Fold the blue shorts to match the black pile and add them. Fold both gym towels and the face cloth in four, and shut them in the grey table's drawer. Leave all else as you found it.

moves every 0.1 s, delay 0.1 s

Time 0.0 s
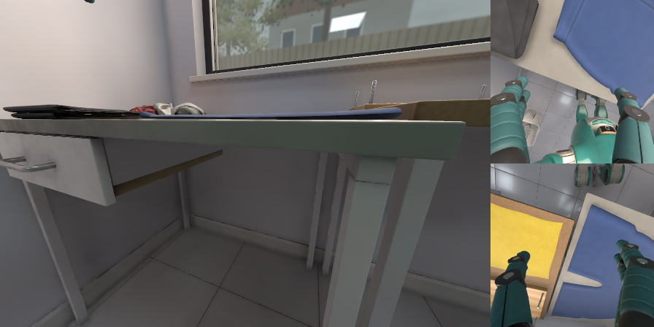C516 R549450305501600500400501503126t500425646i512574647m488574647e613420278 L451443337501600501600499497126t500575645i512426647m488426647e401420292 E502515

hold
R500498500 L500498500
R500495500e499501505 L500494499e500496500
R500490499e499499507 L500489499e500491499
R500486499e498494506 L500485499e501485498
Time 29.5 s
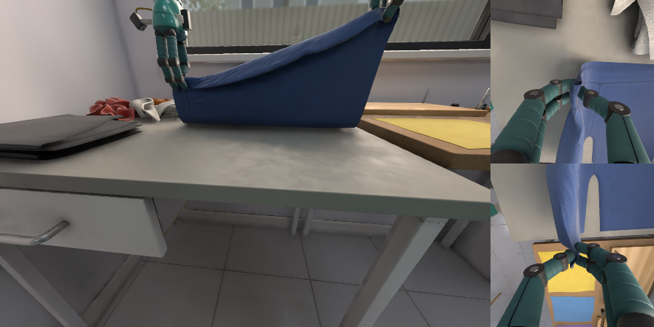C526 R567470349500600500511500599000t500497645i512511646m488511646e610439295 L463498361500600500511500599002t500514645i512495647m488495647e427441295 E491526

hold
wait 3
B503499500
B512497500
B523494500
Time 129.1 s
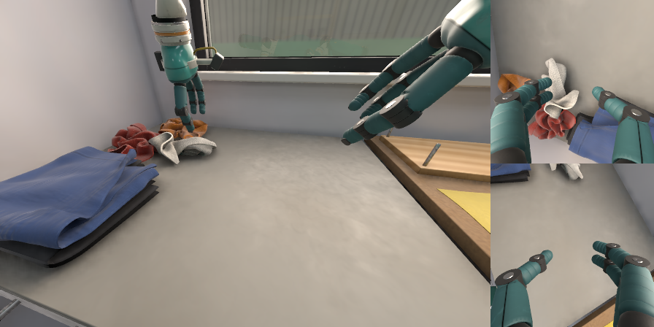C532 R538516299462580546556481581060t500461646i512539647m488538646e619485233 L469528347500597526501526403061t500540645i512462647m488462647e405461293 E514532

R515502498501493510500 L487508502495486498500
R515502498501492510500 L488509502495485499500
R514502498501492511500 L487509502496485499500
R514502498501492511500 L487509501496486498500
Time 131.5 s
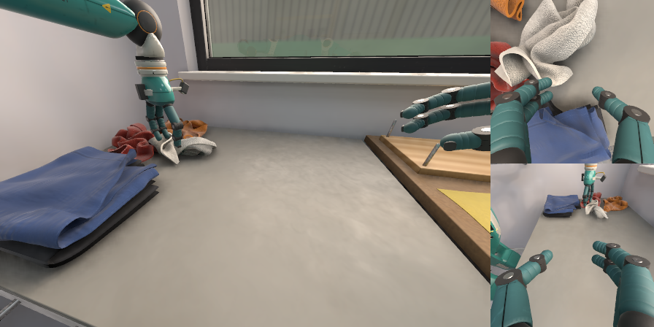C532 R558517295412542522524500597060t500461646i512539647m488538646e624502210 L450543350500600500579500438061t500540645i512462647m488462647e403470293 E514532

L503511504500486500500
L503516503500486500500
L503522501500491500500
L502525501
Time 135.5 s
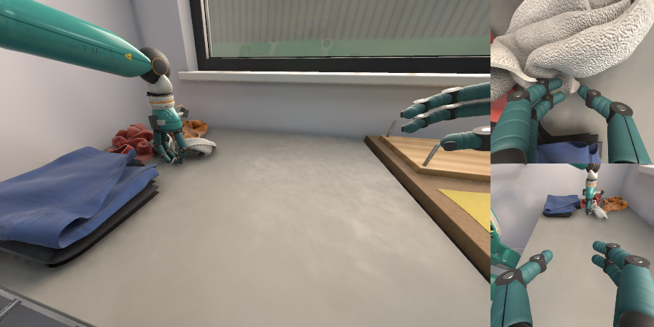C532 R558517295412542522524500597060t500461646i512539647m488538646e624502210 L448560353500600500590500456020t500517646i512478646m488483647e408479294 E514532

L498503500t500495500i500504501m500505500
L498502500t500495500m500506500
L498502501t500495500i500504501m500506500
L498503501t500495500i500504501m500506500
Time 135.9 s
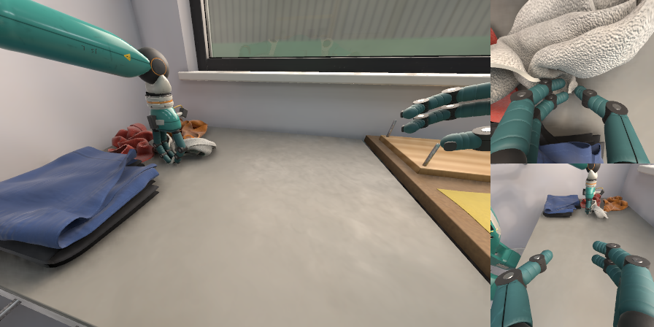C532 R558517295412542522524500597060t500461646i512539647m488538646e624502210 L448560354500600500590500456010t500511646i512482646m488488647e408480294 E514532

L498503500t500495500i500504501m500506500
Lt500494499i500505500m500506499
Lt500493499i500505500m500507499
Li500506500m500507499
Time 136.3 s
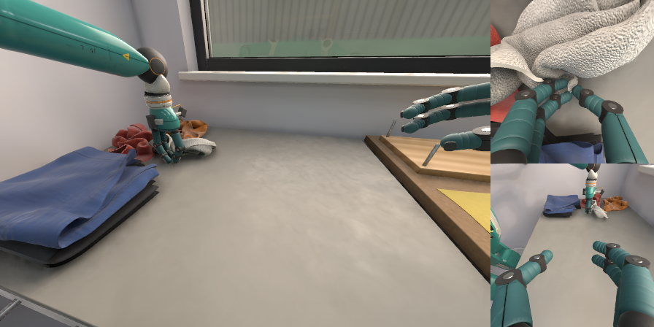C532 R558517295412542522524500597060t500461646i512539647m488538646e624502210 L447560354500600500590500456000t500507646i512486647m488493647e408480294 E514532

hold
Lt500492496i500505498m500506497
Lt500480489i500515494m500515492
Lt500470480i500523488m500523486
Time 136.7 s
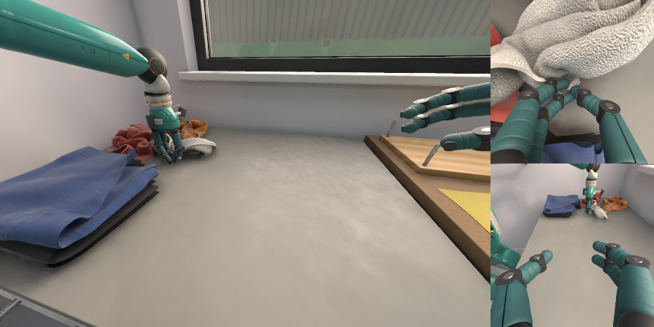C532 R558517295412542522524500597060t500461646i512539647m488538646e624502210 L447560354500600500590500456000t500505646i512488647m488498647e408480294 E514532

Lt500469478i500525488m500524486
Lm500523486
hold
L501500499
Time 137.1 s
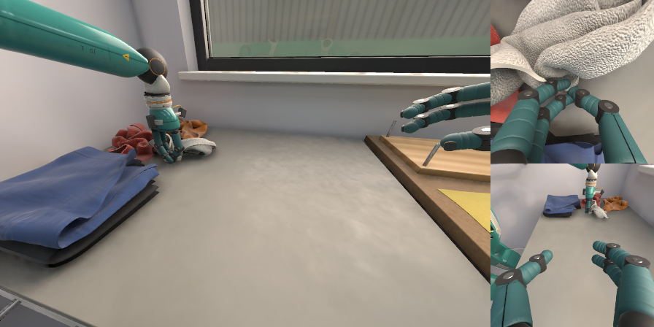C532 R558517295412542522524500597060t500461646i512539647m488538646e624502210 L447560354500600500590500456000t500501645i512490646m488502645e408480294 E514532

L502496498m500520487
L503491498
L504485497
L505480496
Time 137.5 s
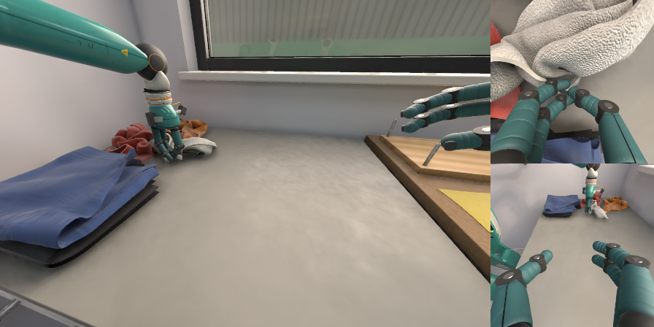C532 R558517295412542522524500597060t500461646i512539647m488538646e624502210 L448557353500600500590500456000t500501645i512490646m488503645e407478294 E514532

L506476494
L507475493500499500500
L509474493
L508475492500498500500
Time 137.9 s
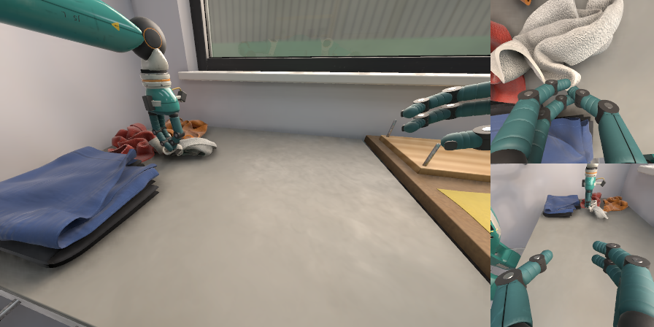C532 R558517295412542522524500597060t500461646i512539647m488538646e624502210 L450547351500600500590500457000t500501645i512490646m488503645e405473293 E514532

L510475492500497500500
L509476491499496500500
L510476490499496500500
L510478490500495500500
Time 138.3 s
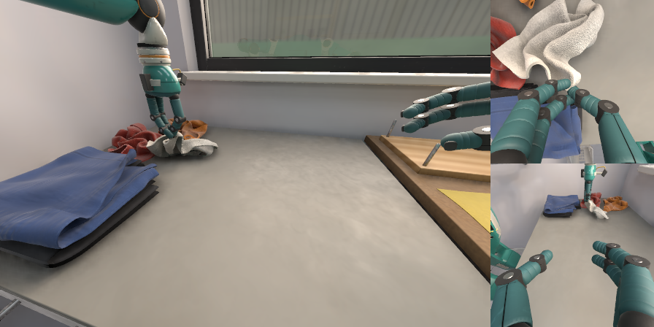C532 R558517295412542522524500597060t500461646i512539647m488538646e624502210 L454536347500600500592500461000t500501645i512490646m488503645e403468293 E514532

L510482492500495500500
L508486494499496499500
L506490495499497499500
L503493497
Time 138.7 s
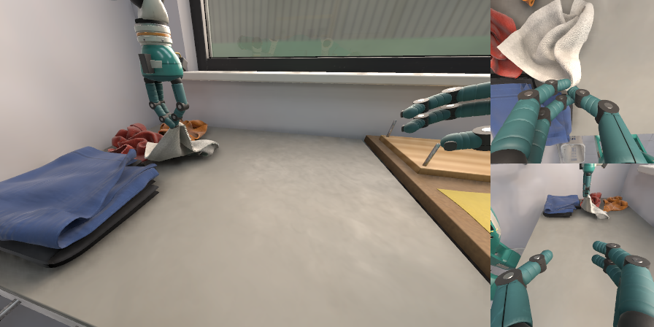C532 R558517295412542522524500597060t500461646i512539647m488538646e624502210 L458529344501600500594499467000t500501645i512490646m488503645e403464293 E514532

L501497498
hold
L500501500
hold
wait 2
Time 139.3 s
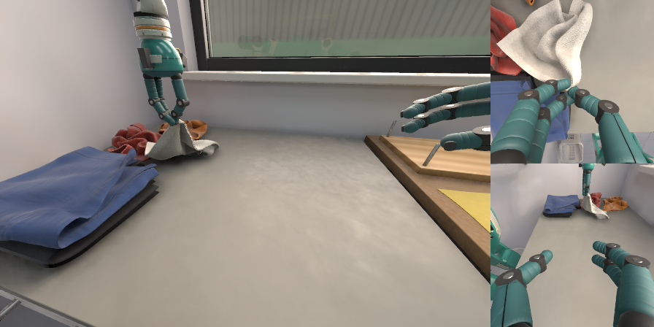C532 R558517295412542522524500597060t500461646i512539647m488538646e624502210 L459527343501600499595499468000t500501645i512490646m488503645e403463292 E514532

L502496498501501500500
L505491497501503500500
L507485495501505499500
L509481493501506498500
L511475491501507497500
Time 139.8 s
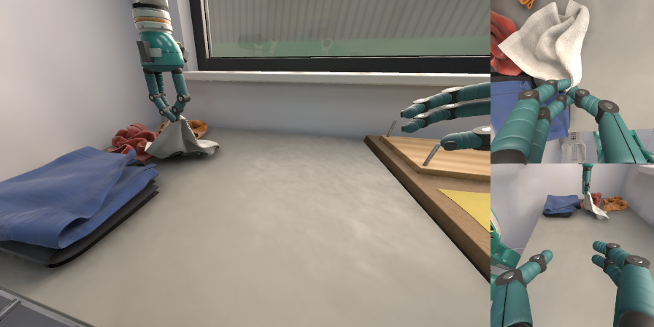C532 R558517295412542522524500597060t500461646i512539647m488538646e624502210 L461524342501600500593499464000t500501645i512490646m488503645e403462292 E514532

L513472490501509496500
L514470490502509496500
L514470490502509497500
L513471489502509497500
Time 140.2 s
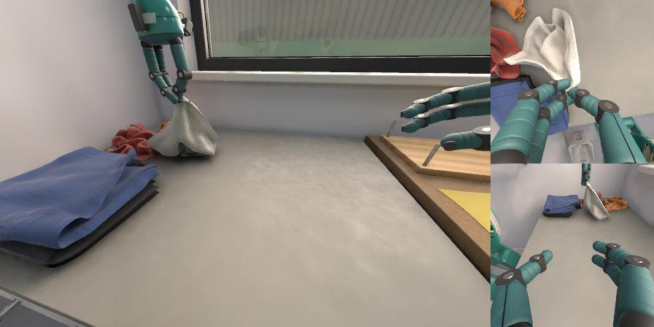C532 R558517295412542522524500597060t500461646i512539647m488538646e624502210 L466512338507600503588495453000t500501645i512490646m488503645e402457291 E514532

L513470489502509496500
L513470489502509496500
L514470490502509495500
L514471490503509495500e501487498
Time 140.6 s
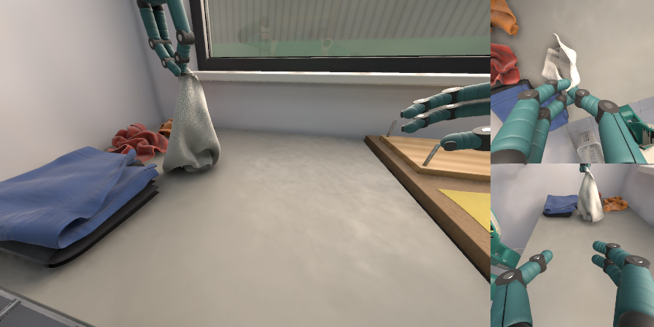C532 R558517295412542522524500597060t500461646i512539647m488538646e624502210 L472499333512599505581493441000t500501645i512490646m488503645e402452290 E514532

L514471489503509496500e501486498
L514471489502509496500
L514470490502509495500
L514469490503509494500
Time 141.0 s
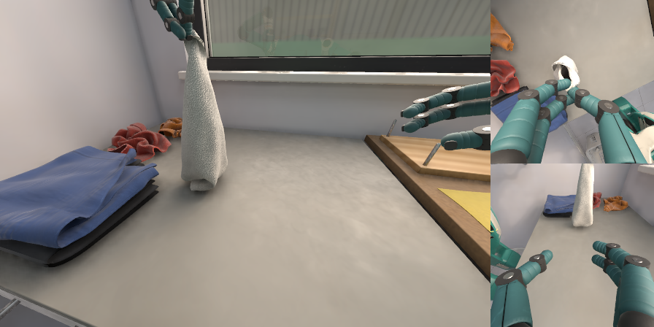C532 R558517295412542522524500597060t500461646i512539647m488538646e624502210 L478486328519598507571490431000t500501644i512490646m488503645e402447290 E514532

L513471489503509495500
L513471489503509495500
L513471490504509494500
L512474491503508495500
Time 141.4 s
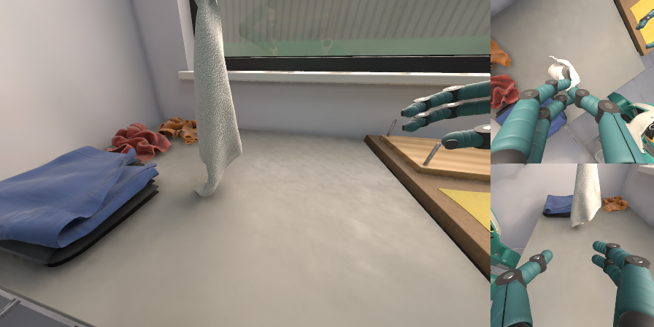C532 R558517295412542522524500597060t500461646i512539647m488538646e624502210 L484473324528596508560489421000t500501644i512490646m488503645e404443289 E514532

L510479492502507496500
L508484494502505496500
L505488496502504497500
L502494498
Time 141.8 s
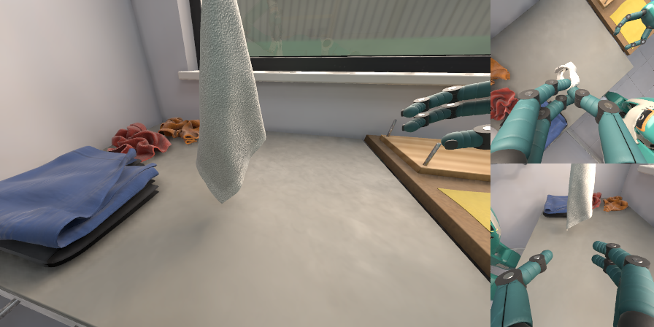C532 R558517295412542522524500597060t500461646i512539647m488538646e624502210 L489464320536593509551488415000t500501644i512490646m488503645e405441289 E514532

hold
hold
hold
hold
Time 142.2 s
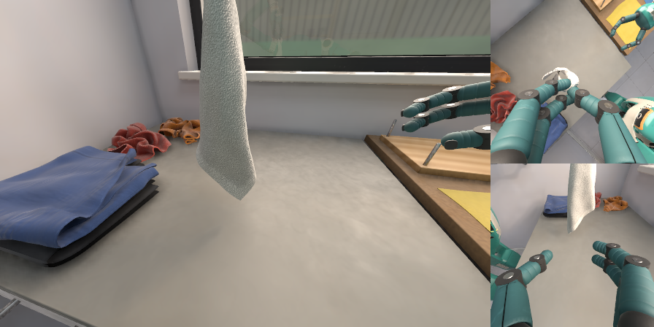C532 R558517295412542522524500597060t500461646i512539647m488538646e624502210 L489462320537593509550489414000t500501644i512490646m488503645e405440289 E514532

hold
hold
hold
hold
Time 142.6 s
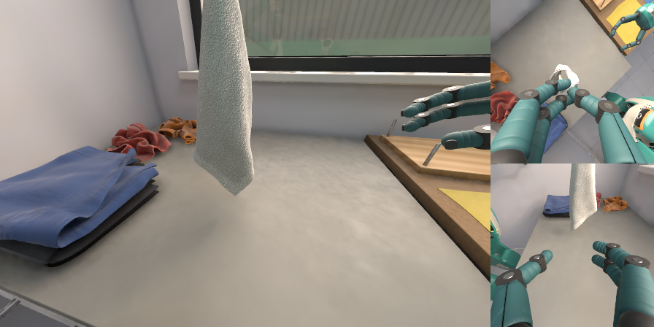C532 R558517295412542522524500597060t500461646i512539647m488538646e624502210 L489462320537593509550489414000t500501644i512490646m488503645e405440289 E514532

hold
hold
hold
hold
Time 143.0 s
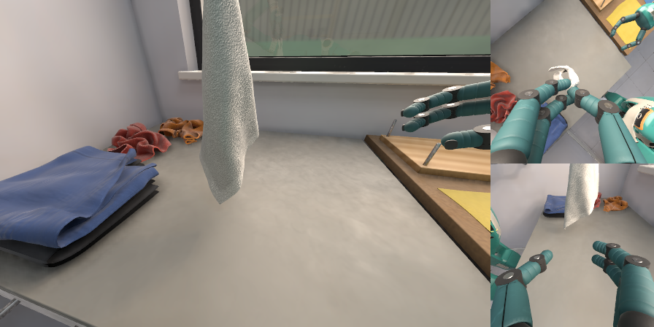C532 R558517295412542522524500597060t500461646i512539647m488538646e624502210 L489462320537593509550489414000t500501644i512490646m488503645e405440289 E514532

hold
hold
hold
hold
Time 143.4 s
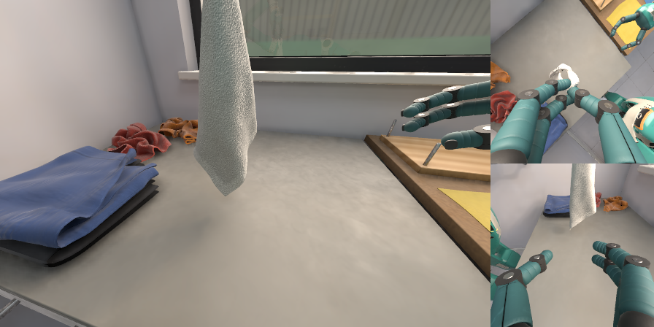C532 R558517295412542522524500597060t500461646i512539647m488538646e624502210 L489462320537593509550489414000t500501644i512490646m488503645e405440289 E514532

hold
hold
hold
hold
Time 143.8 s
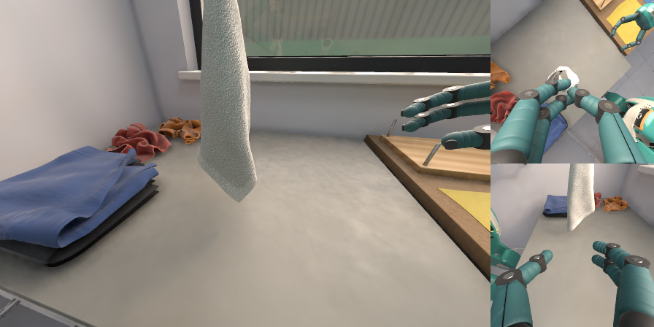C532 R558517295412542522524500597060t500461646i512539647m488538646e624502210 L489462320537593509550489414000t500501644i512490646m488503645e405440289 E514532

hold
hold
hold
hold
